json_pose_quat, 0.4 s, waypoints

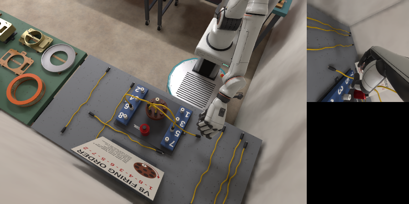R 652 120 164, 34 -41 -84, 88 45 14, 13, tips 24 42 154, 25 91 157, 9 62 105, -14 57 94, -30 56 84. Base. Camera 977 26 1129, -32 -18 -93, -48 88 -1
{"arm": {"position": [0.652, 0.120, 0.164], "rotation": [0.266, 0.519, 0.808, -0.086], "gripper": 0.013, "thumb": [0.024, 0.042, 0.154], "index": [0.025, 0.091, 0.157], "middle": [0.009, 0.062, 0.105], "ring": [-0.014, 0.057, 0.094], "little": [-0.030, 0.056, 0.084]}, "base": [0.000, 0.000, 0.000]}

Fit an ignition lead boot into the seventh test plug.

{"arm": {"position": [0.653, 0.151, 0.133], "rotation": [0.210, 0.617, 0.747, -0.130], "gripper": 0.014, "index": [0.025, 0.091, 0.156], "ring": [-0.014, 0.057, 0.093]}}
